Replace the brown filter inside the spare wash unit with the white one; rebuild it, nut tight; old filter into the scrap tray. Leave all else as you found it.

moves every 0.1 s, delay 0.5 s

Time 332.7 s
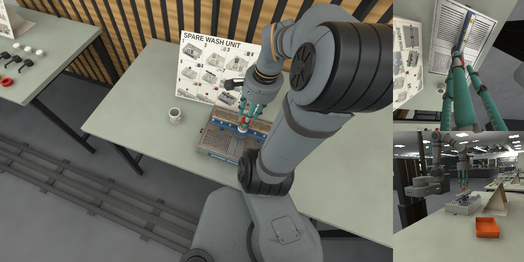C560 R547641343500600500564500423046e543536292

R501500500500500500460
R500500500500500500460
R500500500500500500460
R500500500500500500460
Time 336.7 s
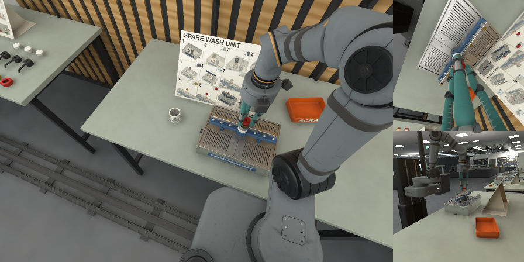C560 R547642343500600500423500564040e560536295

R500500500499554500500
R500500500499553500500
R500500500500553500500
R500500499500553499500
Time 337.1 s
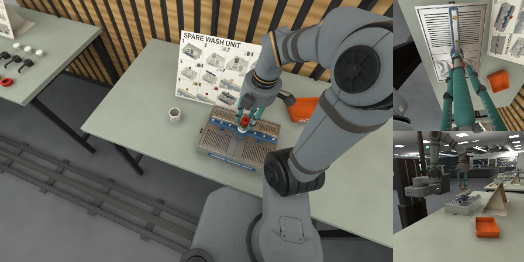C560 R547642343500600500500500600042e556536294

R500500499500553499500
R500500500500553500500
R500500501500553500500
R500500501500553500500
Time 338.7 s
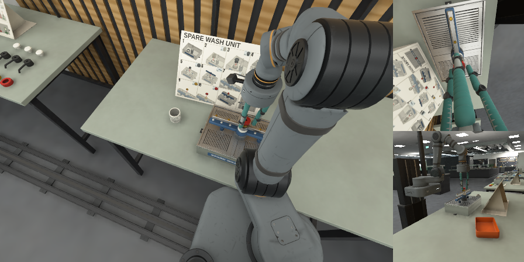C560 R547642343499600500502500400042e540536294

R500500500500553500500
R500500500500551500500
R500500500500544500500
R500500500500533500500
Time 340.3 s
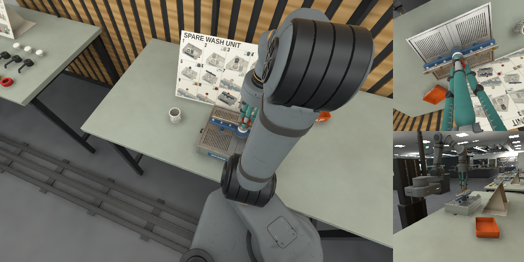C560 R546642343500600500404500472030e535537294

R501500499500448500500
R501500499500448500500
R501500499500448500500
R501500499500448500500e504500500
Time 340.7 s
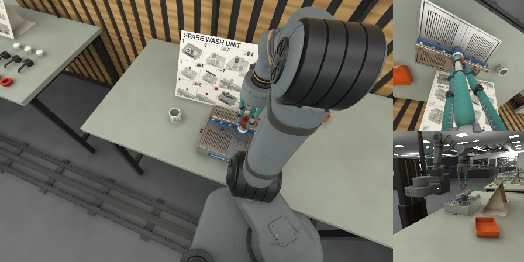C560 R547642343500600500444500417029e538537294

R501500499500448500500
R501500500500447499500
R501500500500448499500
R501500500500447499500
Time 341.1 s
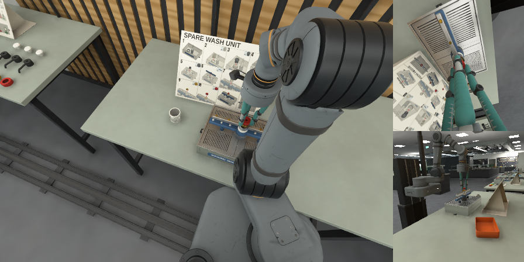C560 R546642343500600500529500404029e541536293

R501500500500447499500
R501500500500448499500
R501500500500448500500
R501500500500447500500
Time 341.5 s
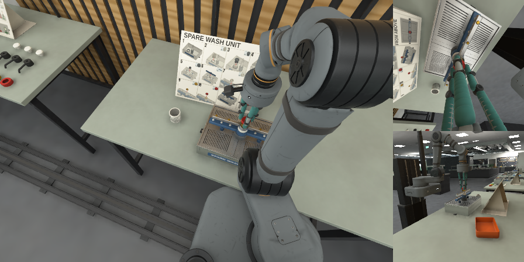C560 R546642343500600500589500454029e544536293

R501500500500447500500
R501500501500448500500
R501500501501448500500
R501500501501448500500
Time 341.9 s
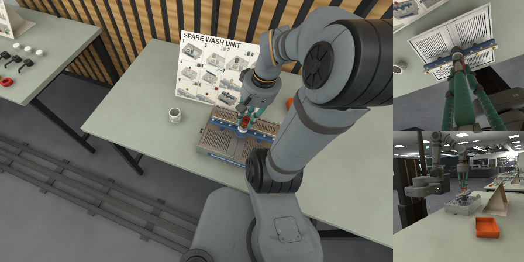C560 R546642343500600500598500521029e548536293

R500500501500448500500
R500500501501448500500
R500500501501447500500
R500500501501447500500
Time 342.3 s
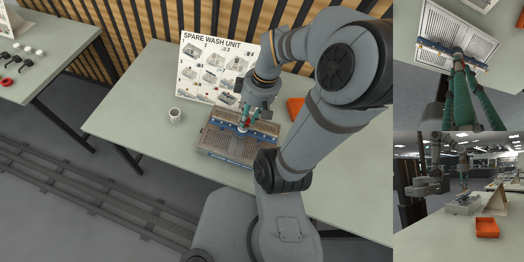C560 R547642343500600500553500585029e553536294

R500500501501447500500
R500500500501448500500
R500500500501449500500
R500500500501457500500
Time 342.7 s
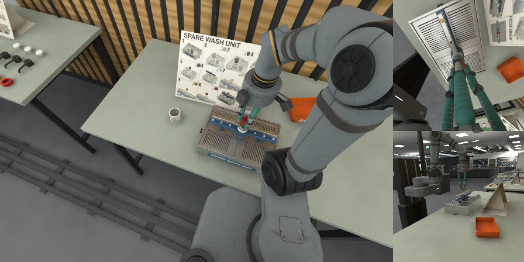C560 R547642343500600500477500597029e557536294

R499500500501467500500
R499500500500481500500
hold
R500500500501499500500
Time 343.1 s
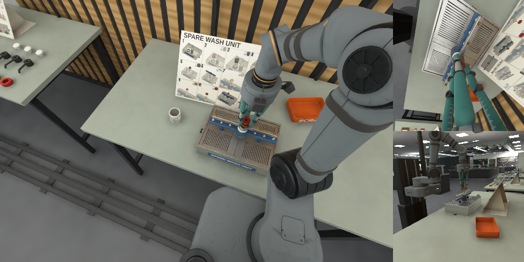C560 R547642343500600500411500545029e561537295

hold
hold
R499500500500503500513
R499500500500508500500
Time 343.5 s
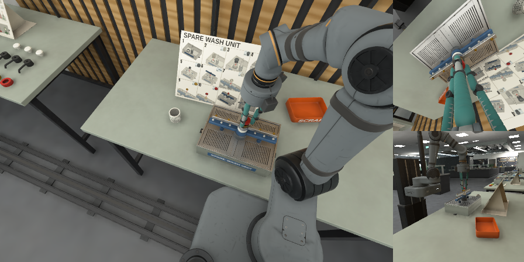C560 R547642343500600500403500523029e562537295

R500500500501523500500
R501500500501540500500e492499496
R500500500500549500500
R499500500500553500500
R500500500500553500500
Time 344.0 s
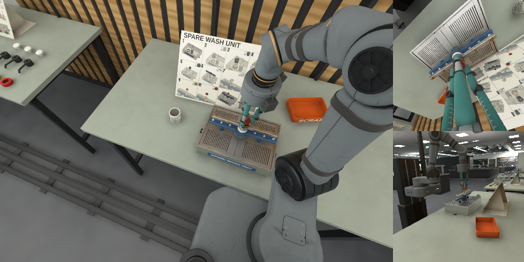C560 R546642343500600500403500526032e562537295

R501500500500553500500
R500500500500553500500
R500500500500554500500
R500500500500554500500
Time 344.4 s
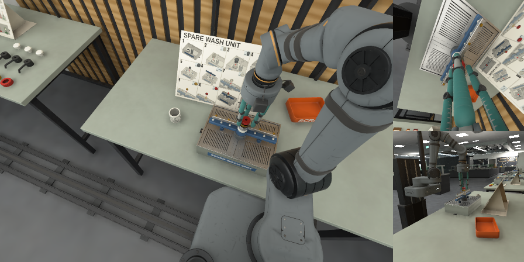C560 R547642343500600500435500576042e558536294

R500500500499553500500
R500500500500553500500
R500500500500553500500
R500500499500554500500
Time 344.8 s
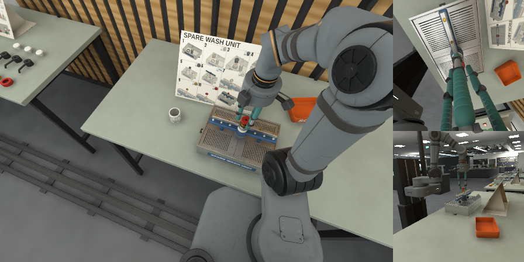C560 R547642343500600500521500598042e555536293

R500500500500553500500
R500500500500553500500
R500500500500554500500
R500500500500553500500
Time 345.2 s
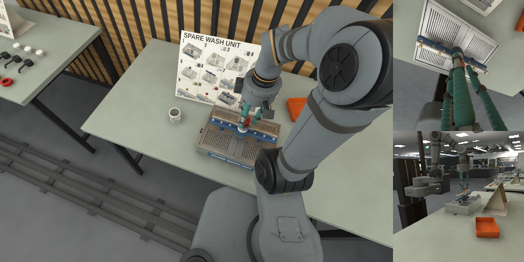C560 R547642343500600500580500560042e551536293

R500500500500553499500
R500500500500553499500
R500500500500554500500
R500500500500554500500
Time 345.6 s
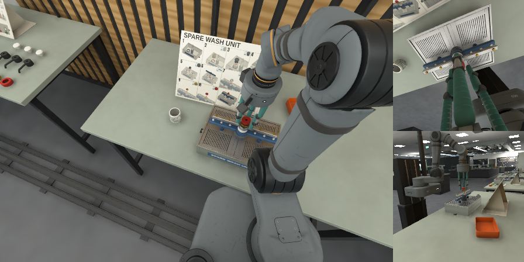C560 R547642343499600500599501483042e547536293

R500500500500553500500
R500500501500553499500
R500500500500554499500
R500500500500554500500
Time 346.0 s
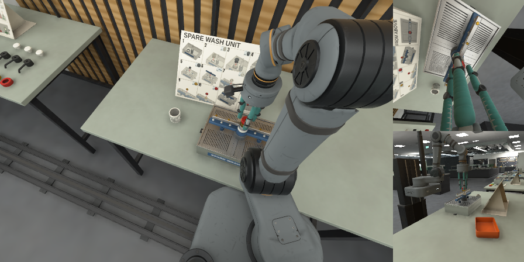C560 R547642343500600500556500417042e543536293

R500499500501553500500
R501500500500553499500
R500500500500553499500
R500500500500554500500
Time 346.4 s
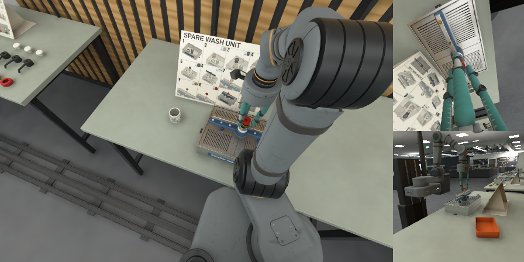C560 R547642343500600500478500402042e539536294

R500500500500553500500
R500500500500545500500
R499500500500534500500
R500500500500519500500
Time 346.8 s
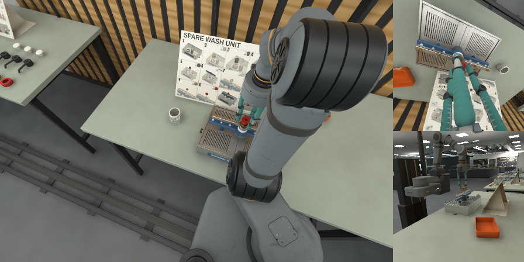C560 R547642343500600500410500457042e536537294

R500500500
hold
hold
R500500500500497500460
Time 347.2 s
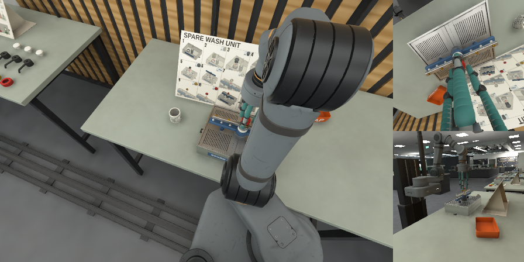C560 R547642343500600500403500523042e534537294

R500500500500492500460
R500500500500477500460
R500500500500460500463
R500500500500450500500
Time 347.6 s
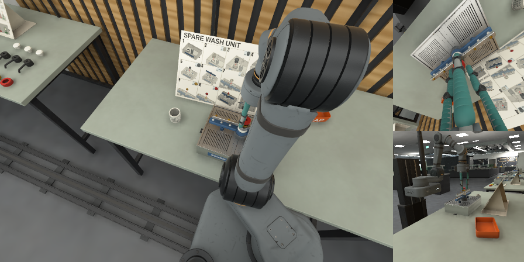C560 R547642343500600500404500528042e534537294

R501500500500448500500
R501500500500447500500
R501500500500446499500
R501500500500446499500
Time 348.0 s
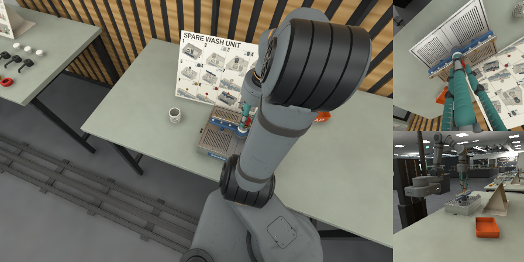C560 R547641343500600500400500503031e535537294

R501500500500446500500
R501500500500446499500e504499500
R501500500500446499500
R501500500500446500500
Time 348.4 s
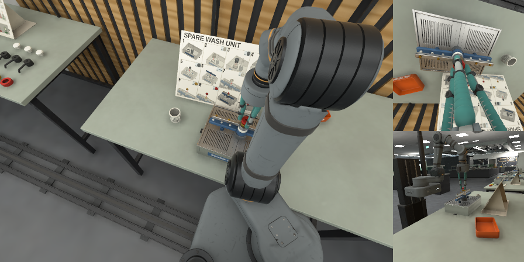C560 R546641343500600500427500431029e537537294

R501500500500446500500
R501500500500446499500
R501500500500446499500
R501500500500446500500
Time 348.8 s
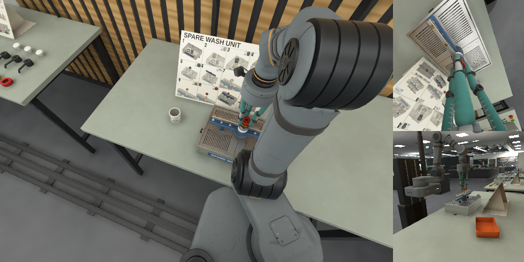C560 R546642343500600500510500401029e540536294

R501500501500446500500
R501500501500447499500
R501500501501447500500
R500500501500445500500
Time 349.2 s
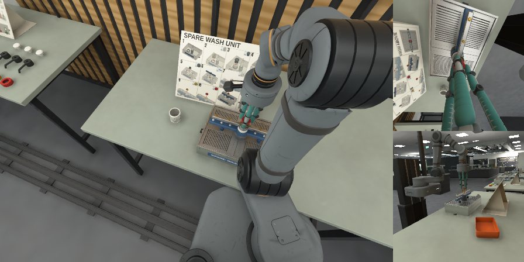C560 R546642343500600500579500439029e544536293

R500500501500446500500
R500500501501447500500
R500500501501446500500
R500500501500446500500
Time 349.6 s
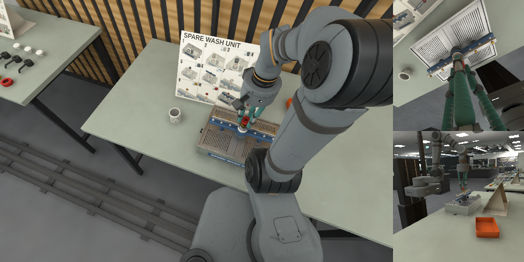C560 R547642343500600499600500506029e549536293

R500500501500447500500
R500500500501447500500
R500500500500446500500e506500500
R499500500500446500500
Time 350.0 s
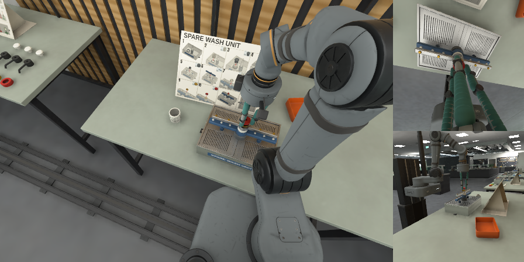C560 R547641343500600500556500583029e553536294

R499500500500446500500
R499500500500446500500
R499500500500448500500
R500500500500455500500
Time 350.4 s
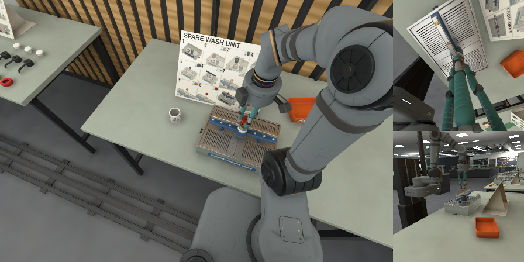C560 R547641343500600500478500598029e557536294

R500500500500465500500
R500500500500481500500
R500500499500494500500
hold
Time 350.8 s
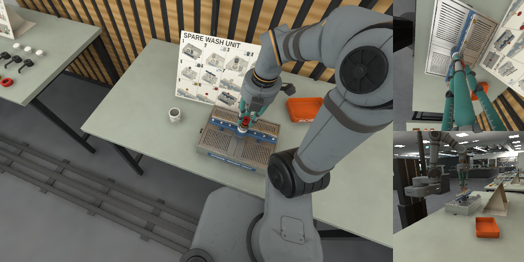C560 R546641343500600500420500560029e560536295

hold
R500500500500503500513
R500500500500508500500
R500500500500523500500
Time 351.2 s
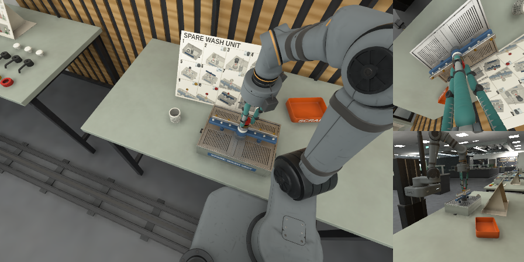C560 R547641343500600500402500521029e562537295

R500500500500540500500
R500500500500550500500
R500500500500552500500
R500500500500553500500e489499497
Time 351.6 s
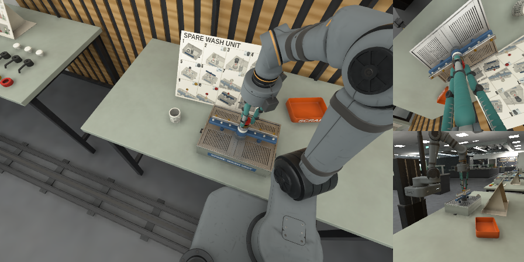C560 R547641343500600500404500526034e561537295

R500500500500553500500
R499500500500554499500
R500500500500554499500
R500500500500553500500
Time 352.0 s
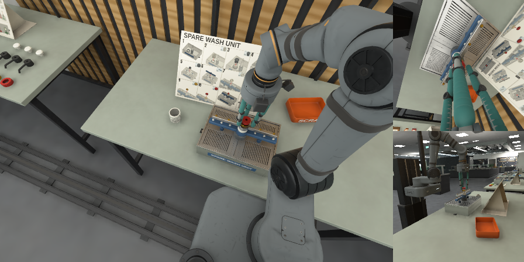C560 R547641343500600500434500575042e559536294

R500500500500554500500
R500500500500553500500
R500500500500554500500
R500500500500554500500
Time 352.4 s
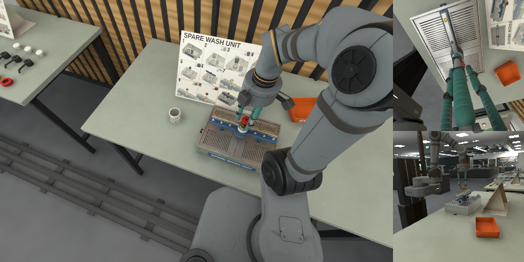C560 R546641343500600500510500600042e555536293

R500500500500554500500
R500500500500553500500
R500500500500553500500
R500500500500554500500
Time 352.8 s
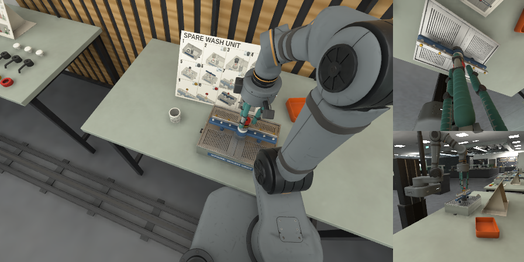C560 R547641343500600500579500562042e551536293

R500500500500554499500
R500500500500553499500
R500500500500554500500
R500500500501553500500
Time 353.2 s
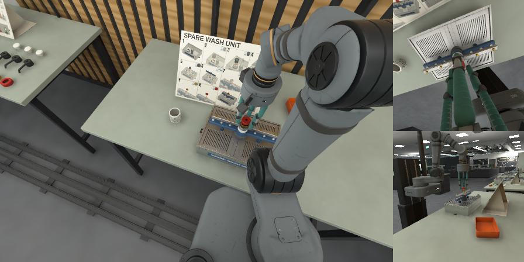C560 R547641343499600500597500475042e546536293

R500500500500553499500
R500500500500554500500
R500500500500554500500
R500500500500554500500
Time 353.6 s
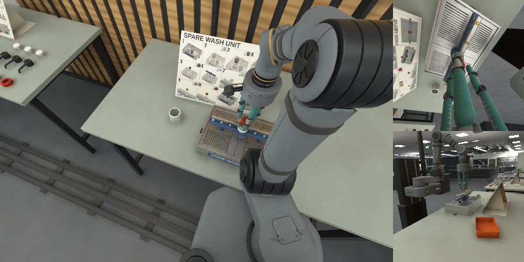C560 R547641343499600499547500412042e542536293

R500500500500554499500
R500500500500554499500
R500500500500553500500
R500500500500553500500
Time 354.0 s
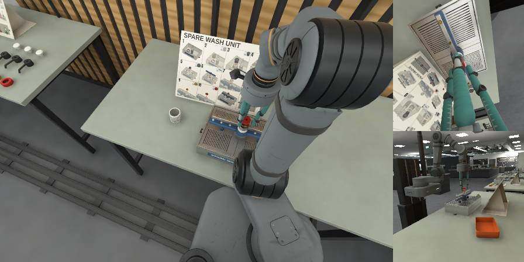C560 R547641343499600500479500402042e539536293

R500500500500553500500
R500500500500545500500
R500500500500534500500
R500500500500519499500
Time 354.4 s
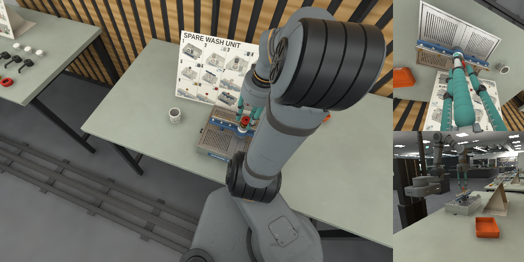C560 R547641343499600500410500457042e536537294

R500500500500506499500
hold
hold
R500500500500498500460
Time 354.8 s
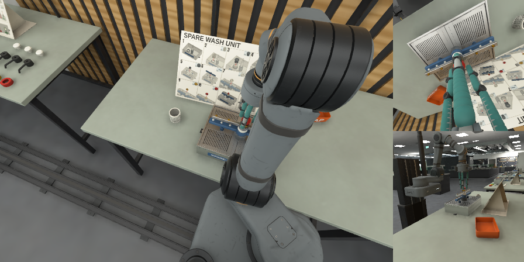C560 R547641343499600500402499518042e534537294

R500500500500492500460
R500500500500476500460
R500500500500460500462
R500500500499451500500
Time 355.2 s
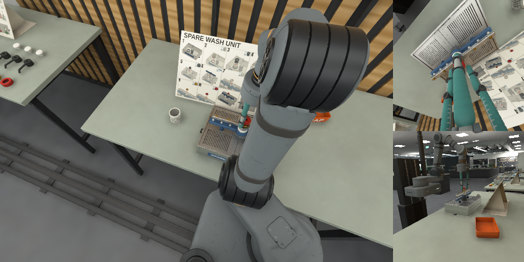C560 R547641343500600500404500528042e533537294

R501500500499447500500
R501500500500446500500
R501500500500447500500
R501500500500446500500
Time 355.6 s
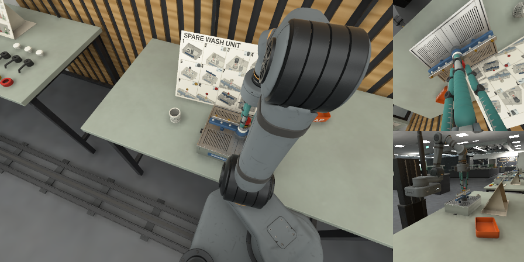C560 R547641343500600501400500504031e534537293

R501500500500445500500
R501500500500447500500
R501500500500446500500
R501500500500446500500
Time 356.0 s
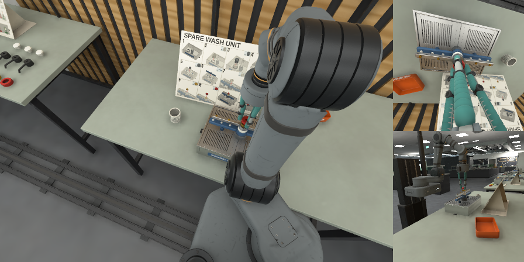C560 R546641343500600500427500432029e537537294

R501500500500446500500e505500499
R501500501500446500500
R501500501500446499500
R501500501500447500500
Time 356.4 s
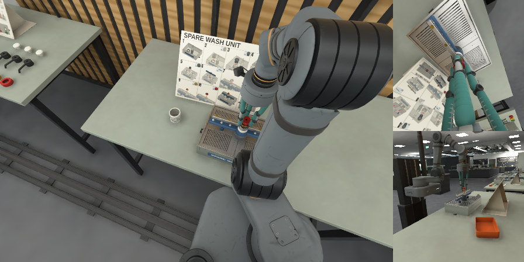C560 R546641343500600500499500400029e540536293

R500500501500446500500
R500500501501446500500
R500500501500445500500
R500500501500446500500
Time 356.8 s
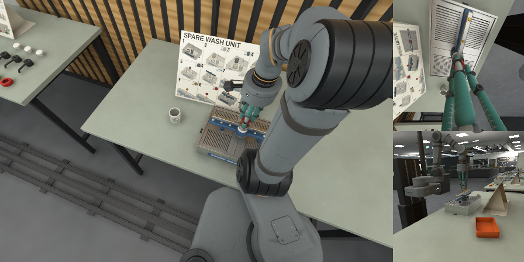C560 R547641343500600500573500431029e544536293

R500500501501446500500
R500500501500447500500
R500500500500447500500
R499500500501446500500
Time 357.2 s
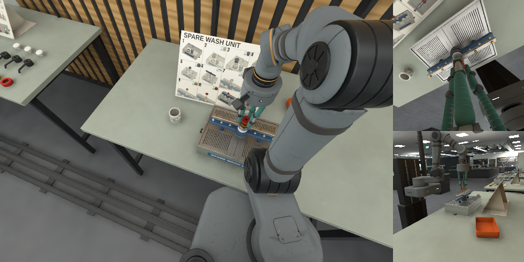C560 R546641343500600499599500516029e548536293

R499500500500447500500
R499500500500446500500
R499500500500447500500
R499500500500446500500
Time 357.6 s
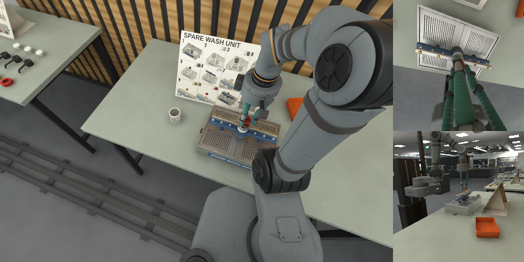C560 R547641343500600499564500577029e553536293

R500500500500447500500
R500500500500447500500
R500500499500447500500
R500500499500455500500
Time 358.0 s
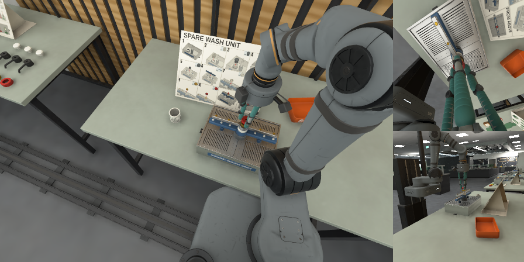C560 R547641343500600500488500599029e557536294

R500500499500465500500
R500500499500481500500
R500500499500494500500
hold
